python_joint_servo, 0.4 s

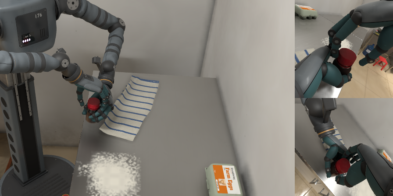R joints 101 27 -110 113 -105 38 -150, 385 50 130, 0 -1 -100, 43 90 -1, 54, tips 15 13 124, 21 81 126, 4 84 125, -13 81 122, -28 83 110. L joints 15 57 -52 118 32 -13 84, 389 38 72, 1 -87 -49, -100 0 -2, 28, tips 19 -24 123, 25 -65 124, 9 -69 124, -11 -44 56, -22 -42 50. Torso joints 792. Camera 1247 -625 1010, -52 59 -61, 71 70 8
right.servo_j([1.769, 0.470, -1.928, 1.979, -1.839, 0.671, -2.609])
right.gripper.move(0.054)
right.move_thumb(0.015, 0.013, 0.124)
right.move_index(0.021, 0.081, 0.126)
right.move_middle(0.004, 0.084, 0.125)
right.move_ring(-0.013, 0.081, 0.122)
right.move_little(-0.028, 0.083, 0.110)
left.servo_j([0.270, 0.987, -0.910, 2.065, 0.560, -0.231, 1.470])
left.gripper.move(0.028)
left.move_thumb(0.019, -0.024, 0.123)
left.move_index(0.025, -0.065, 0.124)
left.move_middle(0.009, -0.069, 0.124)
left.move_ring(-0.011, -0.044, 0.056)
left.move_little(-0.022, -0.042, 0.050)
torso.move(0.792)

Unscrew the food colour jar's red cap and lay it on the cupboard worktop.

right.servo_j([1.701, 0.336, -1.813, 2.092, -2.219, 1.202, -1.683])
right.gripper.move(0.057)
right.move_thumb(0.015, 0.012, 0.124)
right.move_index(0.021, 0.081, 0.125)
right.move_middle(0.004, 0.086, 0.125)
right.move_ring(-0.013, 0.082, 0.122)
right.move_little(-0.027, 0.085, 0.110)
left.servo_j([0.271, 0.989, -0.905, 2.073, 0.559, -0.239, 1.472])
left.gripper.move(0.013)
left.move_thumb(0.012, -0.068, 0.102)
left.move_index(0.023, -0.057, 0.122)
left.move_middle(0.005, -0.045, 0.111)
left.move_little(-0.022, -0.042, 0.051)
torso.move(0.790)
